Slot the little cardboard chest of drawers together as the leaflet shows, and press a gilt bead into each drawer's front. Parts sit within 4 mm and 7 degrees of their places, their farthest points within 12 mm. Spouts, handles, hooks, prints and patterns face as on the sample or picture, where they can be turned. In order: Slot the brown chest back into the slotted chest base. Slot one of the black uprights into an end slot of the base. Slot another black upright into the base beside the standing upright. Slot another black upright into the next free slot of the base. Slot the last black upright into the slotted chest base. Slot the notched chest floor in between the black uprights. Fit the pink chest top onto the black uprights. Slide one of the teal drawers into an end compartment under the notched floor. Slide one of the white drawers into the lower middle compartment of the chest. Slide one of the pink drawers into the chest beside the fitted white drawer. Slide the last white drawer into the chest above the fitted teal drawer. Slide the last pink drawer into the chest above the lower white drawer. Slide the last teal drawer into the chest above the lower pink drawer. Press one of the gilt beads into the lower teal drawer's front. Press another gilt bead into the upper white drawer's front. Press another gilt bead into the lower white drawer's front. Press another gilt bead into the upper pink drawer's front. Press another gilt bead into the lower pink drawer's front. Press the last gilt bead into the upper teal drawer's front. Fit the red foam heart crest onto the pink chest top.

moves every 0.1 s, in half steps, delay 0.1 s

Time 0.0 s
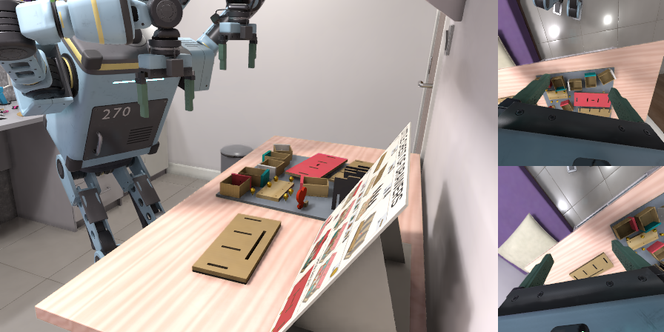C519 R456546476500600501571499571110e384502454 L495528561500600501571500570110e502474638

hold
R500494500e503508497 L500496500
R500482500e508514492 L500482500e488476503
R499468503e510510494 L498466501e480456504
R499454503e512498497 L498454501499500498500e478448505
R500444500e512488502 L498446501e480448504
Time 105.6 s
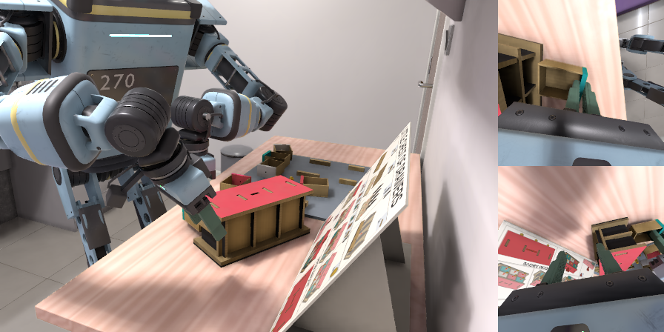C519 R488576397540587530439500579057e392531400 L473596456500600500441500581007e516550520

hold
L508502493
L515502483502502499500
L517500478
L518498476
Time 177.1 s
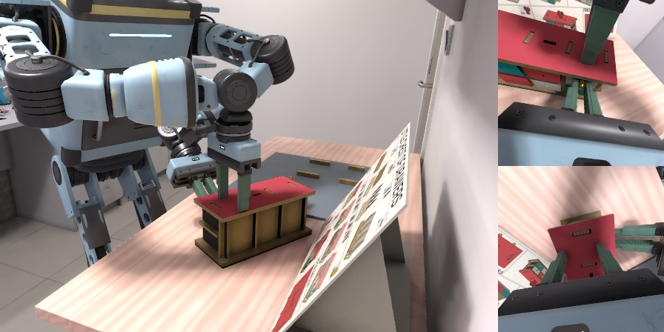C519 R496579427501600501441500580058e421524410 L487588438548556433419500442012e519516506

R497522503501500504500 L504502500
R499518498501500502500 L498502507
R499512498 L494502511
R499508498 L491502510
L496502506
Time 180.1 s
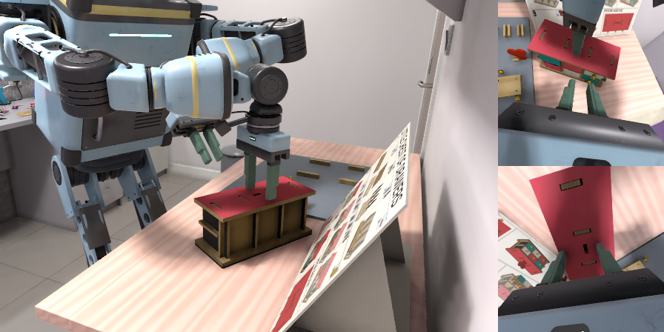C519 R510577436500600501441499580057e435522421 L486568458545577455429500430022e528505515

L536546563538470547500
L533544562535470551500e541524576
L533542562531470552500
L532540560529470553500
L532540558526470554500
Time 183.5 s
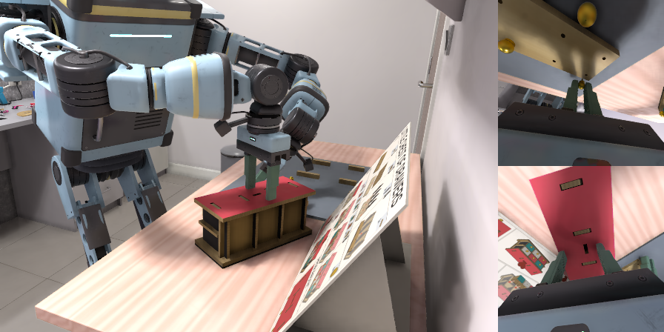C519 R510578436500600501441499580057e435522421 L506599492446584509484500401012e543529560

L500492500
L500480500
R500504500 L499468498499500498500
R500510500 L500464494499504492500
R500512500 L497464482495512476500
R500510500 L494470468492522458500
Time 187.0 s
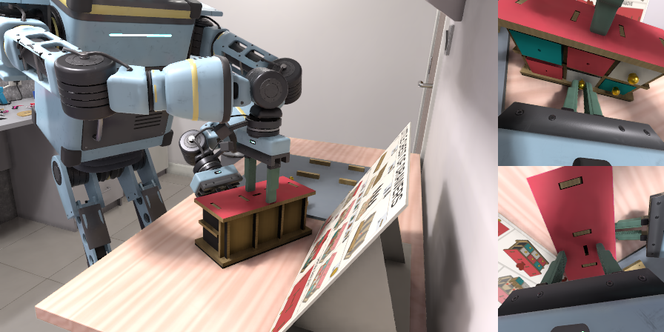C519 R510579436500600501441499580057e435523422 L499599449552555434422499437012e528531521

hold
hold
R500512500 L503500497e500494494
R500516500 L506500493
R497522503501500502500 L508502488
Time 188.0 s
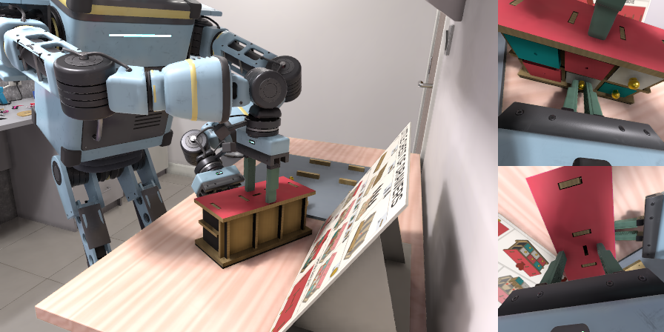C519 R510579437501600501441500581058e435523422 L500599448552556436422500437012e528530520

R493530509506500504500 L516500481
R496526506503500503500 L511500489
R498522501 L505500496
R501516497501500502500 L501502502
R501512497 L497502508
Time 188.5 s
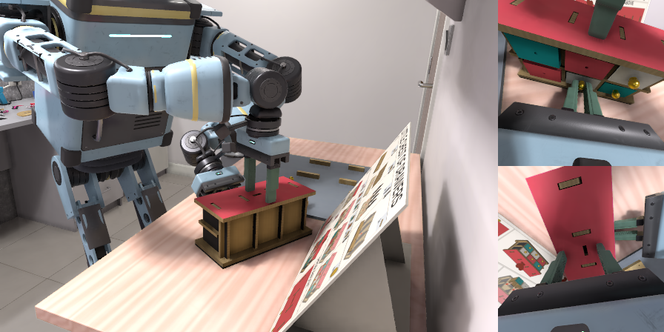C519 R510579436500600501441499580058e435523422 L500599448552555435422499437012e528530520

R501508497 L494502511
hold
R501508497
L501502502
hold
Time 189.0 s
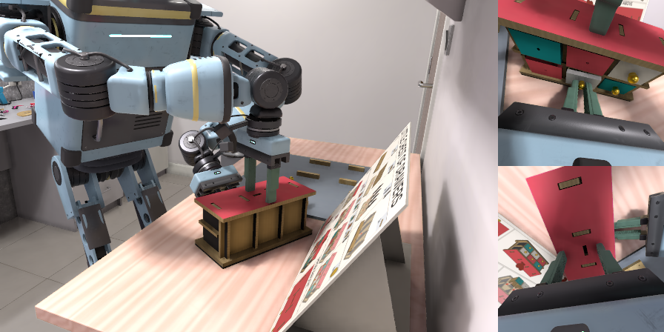C519 R510579436500600501441499580058e435523422 L499599449552555434422499437012e528531521

hold
hold
hold
hold
L496500506
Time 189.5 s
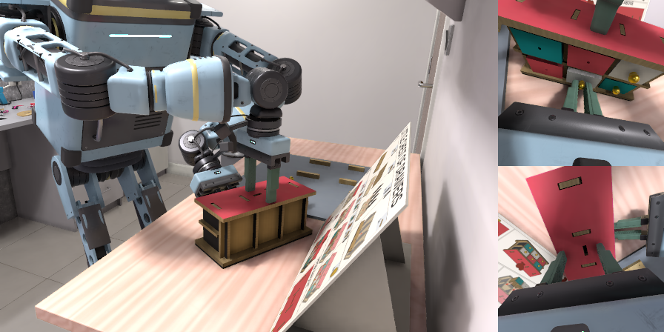C519 R510579436500600501441499580058e435523422 L499599450552555435422499437012e528531521

L492500512
L494500511
L497500503
hold
hold
hold
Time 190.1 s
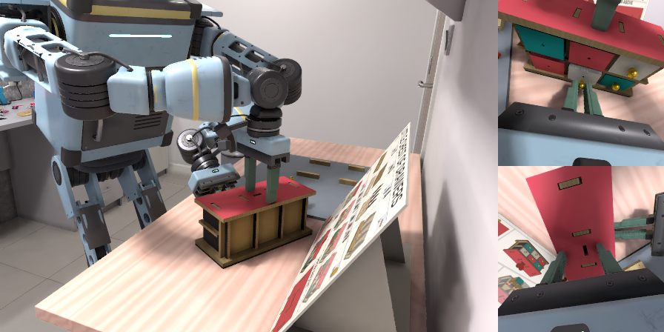C519 R510579436500600501441499580058e435523422 L498599452552555435422499437012e528531521

L504502494
L508502488
L509502486
L508502486
L505500491
hold
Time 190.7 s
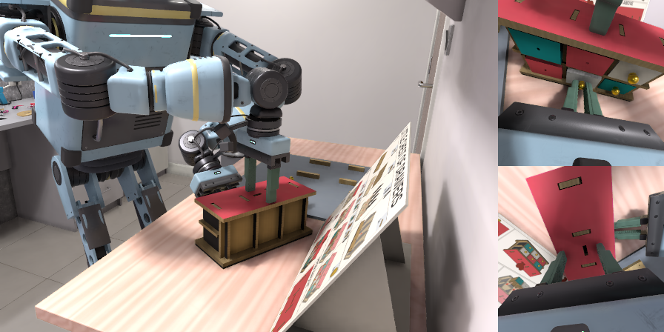C519 R510579436500600501441499580058e435523422 L499599449552555435422499437012e528531521

hold
hold
L503502497
R501508497 L505502496500500500510
L503502497500500500508
hold
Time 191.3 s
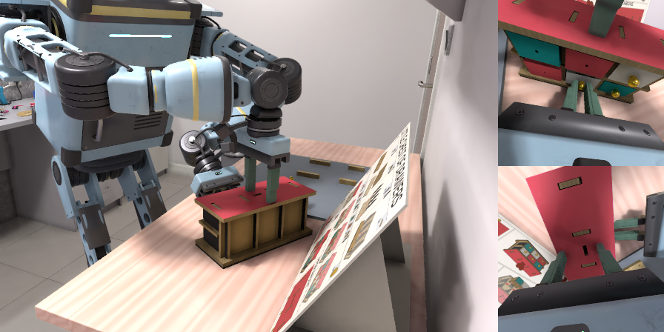C519 R510579436500600501441499580058e435523422 L500599448552555435422499437020e528531521

hold
L500500500
L494500507
L489502515
L488504520
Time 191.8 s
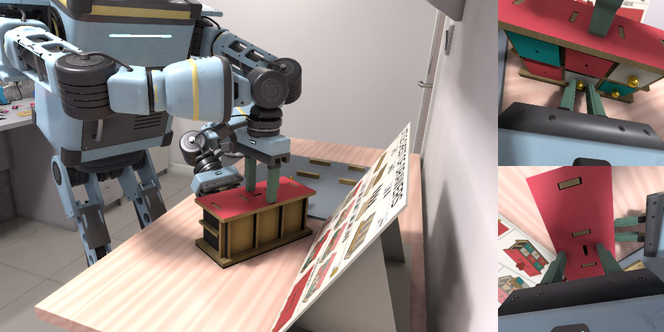C519 R510579436500600501441499580058e435523422 L499599449553555435422499437020e528531521

L490502517e499498498
L493502509
hold
hold
L500500500500500500487
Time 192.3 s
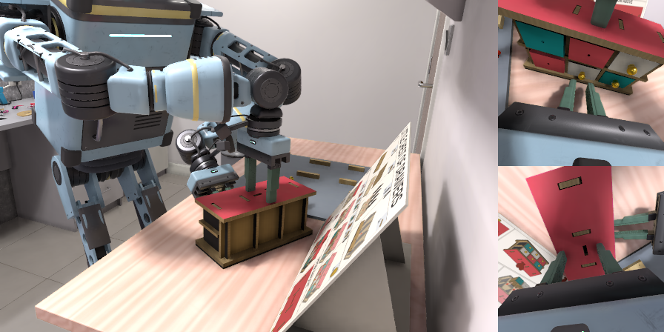C519 R510579436500600501441499580058e435523422 L497599452552555435422499437020e527531521

hold
hold
L501502497
hold
R501512497 L504500494
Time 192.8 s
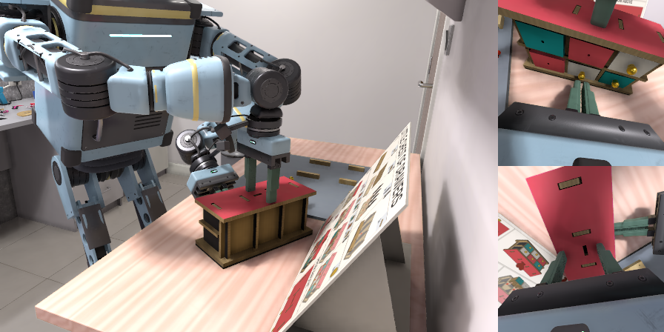C519 R510579436500600501441499580058e435523422 L497599452553555435422499437004e527531520

R501516497 L509500490
R498522501501500502500 L512500487
R495526504503500503500 L513502484
R494528507 L516500481500500500500
R492532512507500506500 L520498475
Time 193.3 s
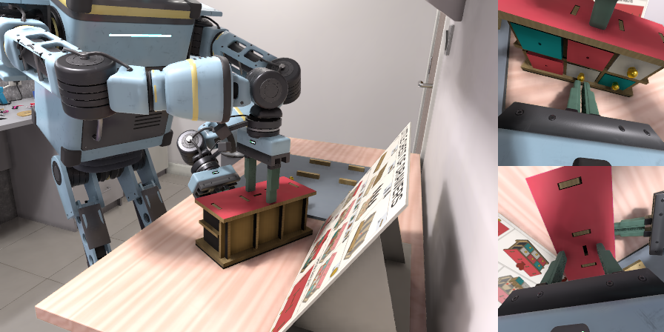C519 R510579436501600501441500580058e435523422 L497599451552555435422499437004e527531520

R489536515 L527496470
R488538518509500507500 L532496466
R487540516510500509500 L532494468
hold
hold
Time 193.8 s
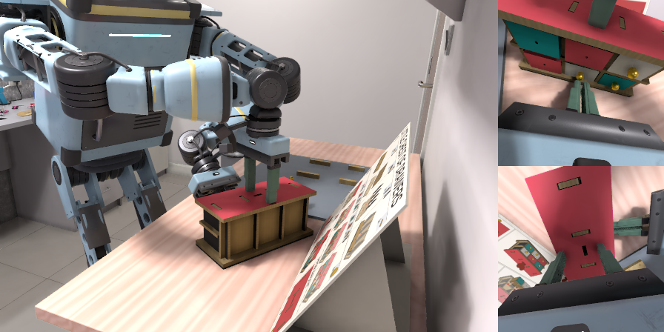C519 R510579436501600501441500581059e435523422 L498600450551557436422499437004e527531520

R486542518 L532492468
R487542520 L534492465
hold
L534492465
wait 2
R488538518510498509500 L530492473
R490532513507498508500 L524492480
R493528509507498506500 L518494486
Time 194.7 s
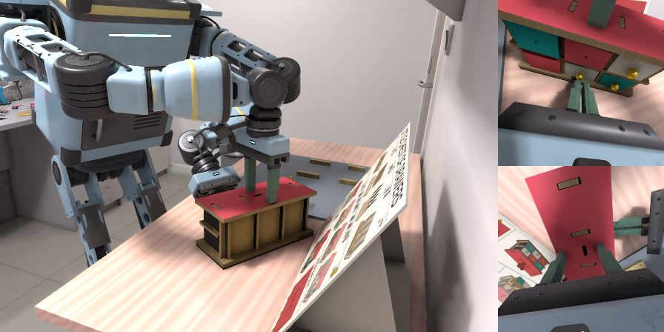C519 R510579436501600501441500581059e435523422 L498600450551558436422499437004e527531520

R496524506503498503500 L512494493
R499516503 L506498500
R500508500501498502500 L500500504499500498515
R501506497 L498500505
L497500503
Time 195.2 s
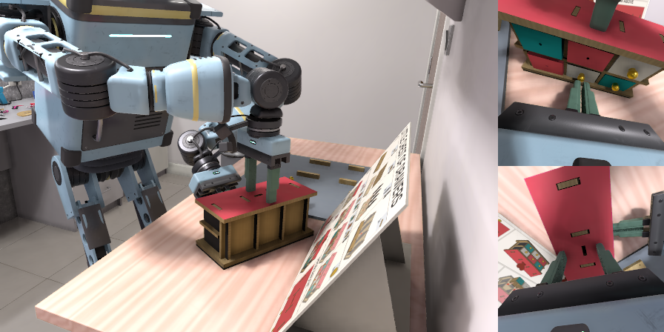C519 R510579436500600501441500581057e435523422 L498599450552555435422500437010e528531521

R500506500500500500500
L500502500
L506502493
L510500487
L511500485
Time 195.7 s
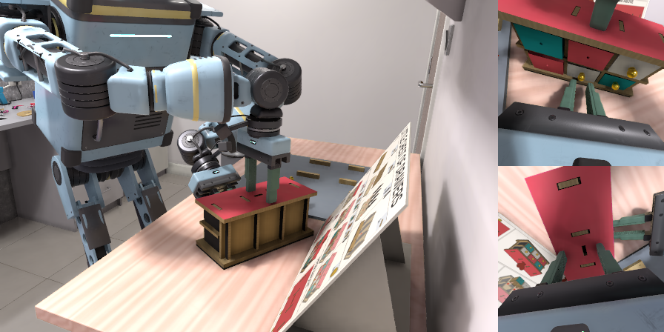C519 R510579436500600501441500580057e435523422 L498599450552555435422500437019e528531521

L509500486
L505500491
L503500497
hold
L502502499500500500480
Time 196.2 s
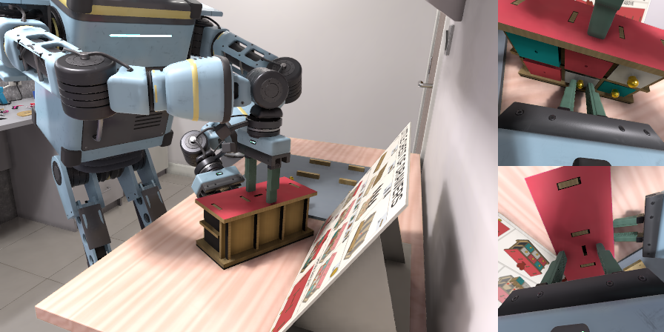C519 R510579436500600501441500580057e435523422 L500599447552555435422500437019e528530520

hold
hold
hold
L499502503
L496502506
L495502509
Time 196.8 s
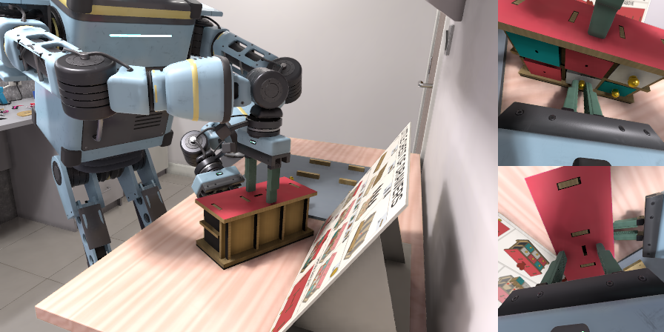C519 R510579436500600501441500580057e435523422 L500599448552555435422500437012e528530520

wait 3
L500502500
hold
L498504501
hold
hold
L502502495
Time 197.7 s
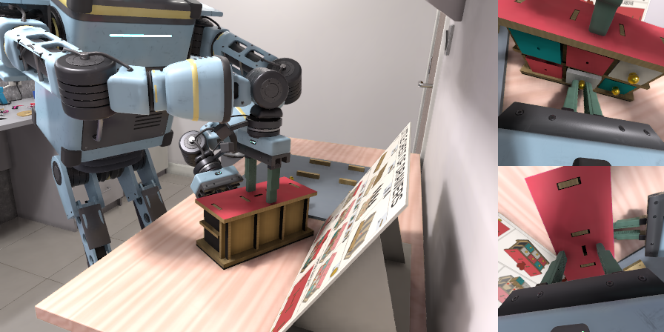C519 R510579436500600501441500580057e435523422 L499599449553555435422500437012e528531521

L507500491500502500510
L507500491
hold
hold
L499500503
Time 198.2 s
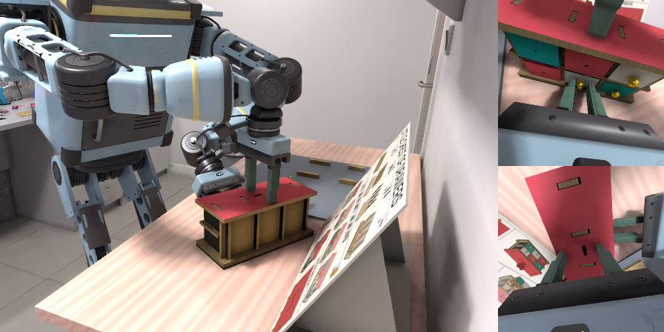C519 R510579436500600501441500580057e435523422 L500599447552555434422500438022e528530521

L491500514e499498498
L479498530
L467482541
L464460546
L478430530
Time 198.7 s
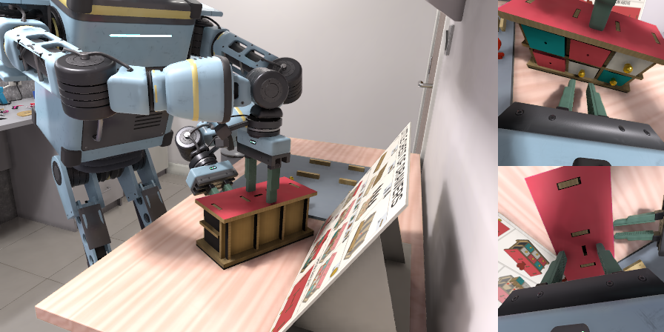C519 R510579436500600501441500580057e435523422 L495596455552555434422500438022e528530521

L495410510501498502500
L509410507507496508500e525436509
L521426515516494513503
L538470530529488525500
L552512544540484536500
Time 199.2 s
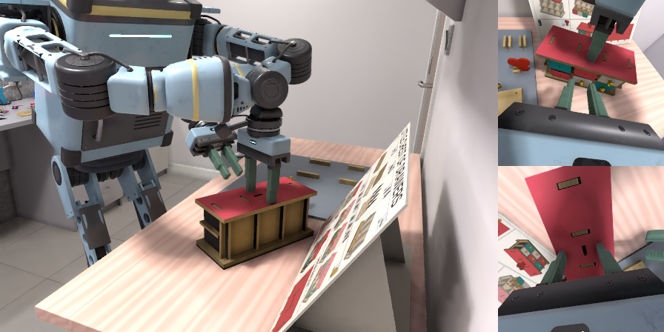C519 R510579436500600501441500580057e435523422 L496575460550564441424499435025e534518524

L558532550545482543500
L555534552544482545500
L553530552542480548500
L553528552541480549500
L550526551538482552500
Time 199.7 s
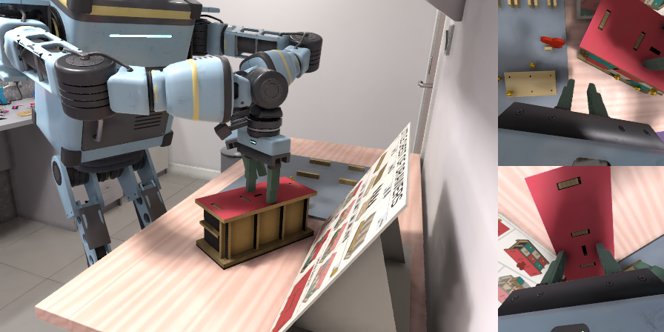C519 R510579436500600501441500580057e435523422 L511583473524595481437500423025e543512542

L548526550536482553500
L548524550536482553500
L546522551534482553500
L544520547531482552500
L543518543528482549500
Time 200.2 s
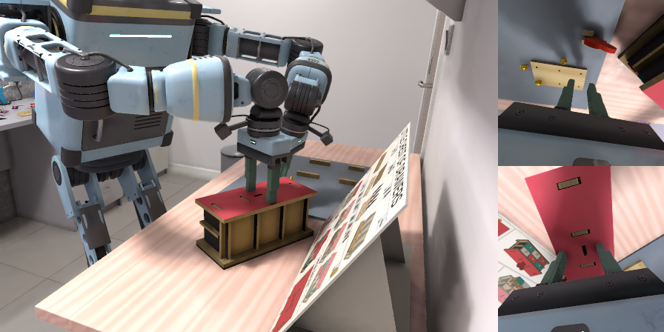C519 R510579436500600501441500580057e435523422 L524589487476596513451499413025e545516554

L534512532520486539500e494520491
L523508521513492527500
L511502511505496513500
hold
L500500500500500500500
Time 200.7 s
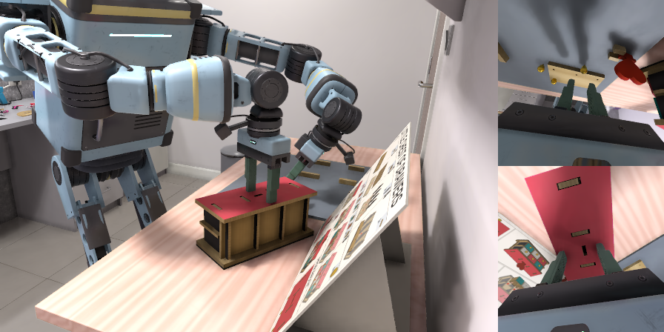C519 R510579436500600501441499580057e435523422 L531591493450584522459499409025e544521553

hold
L501504497
L502518499502500499500
L500534500
L500540500
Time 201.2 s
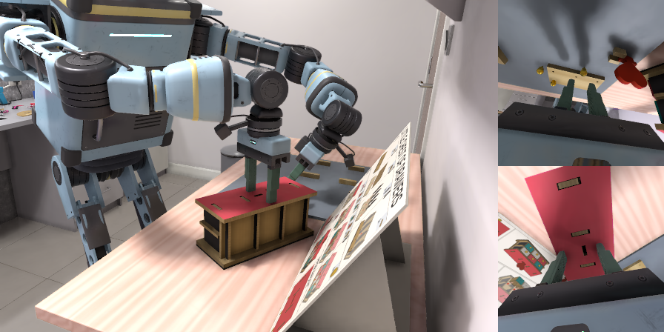C519 R510579436500600501441500580057e435523422 L531594493450584522459500409025e544522552

L502536499
L502520499
hold
hold
L500502500500500500475
hold
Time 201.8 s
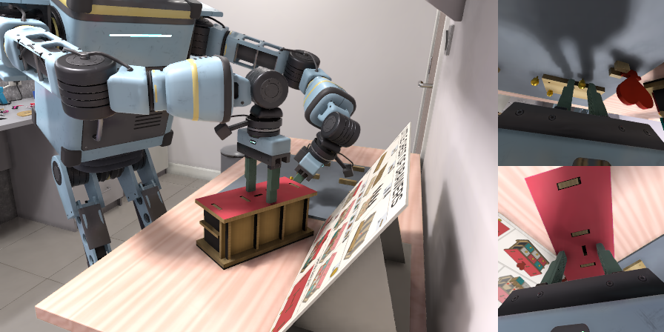C519 R510579436500600501441500580057e435523422 L531600493450584522459500409025e543526551

hold
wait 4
L502500499
L502498499
hold
hold
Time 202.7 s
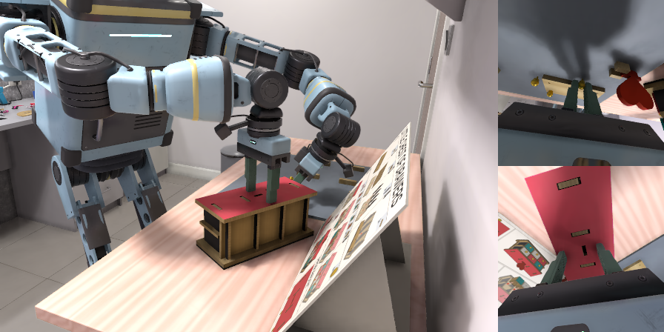C519 R510579436500600501441500580057e435523422 L531600493450584522459500409012e543526551

hold
L500492500
L499480498
R502506495 L499466498499502498500
R503506492 L493460498497504493500e510470513
L474462493489508478500e513460523
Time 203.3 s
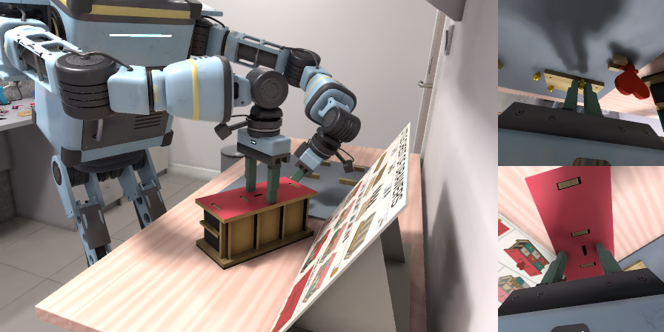C519 R510579436500600501441499580057e435523422 L531596493451584522459500409012e543524552

L453470489482512466500
L438482486476516456500
L431496482471520447500
L428502475467522444500
L432502464464524446500
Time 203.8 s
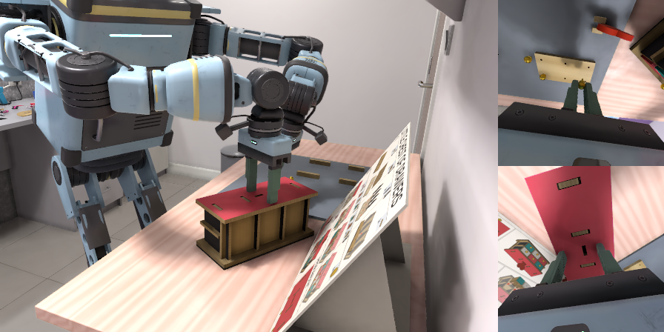C519 R510579436500600501441499580057e435523422 L518589490485598510448500415012e546515557

L442500450460524447500
L452498437458522448500
L461496423455522451500
L471494410453522452500
L477492404450522455500e464528424
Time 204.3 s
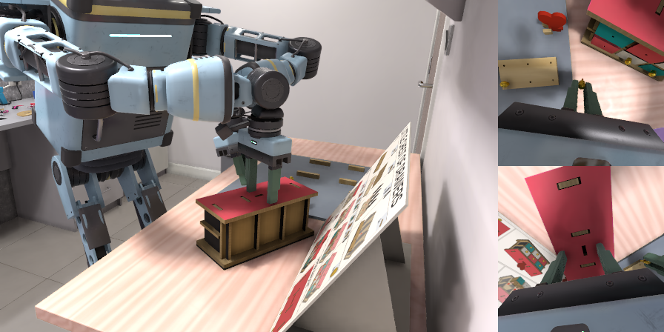C519 R511579436500600501441499580057e435523422 L503589476531591471431500428012e542517541

L480490400451522457500e460528430
L485494413458518465500e464528447
L496500435469512476500
L501504463484506487500
L502502484493502494500
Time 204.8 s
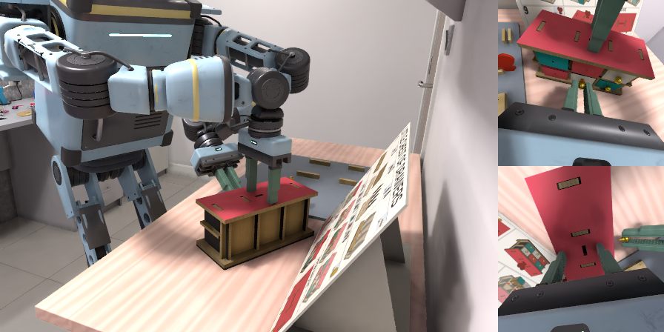C519 R511579436500600501440499580057e435523422 L498587453548558434420499441012e533525525

hold
hold
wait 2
L502500499
L504500499
hold
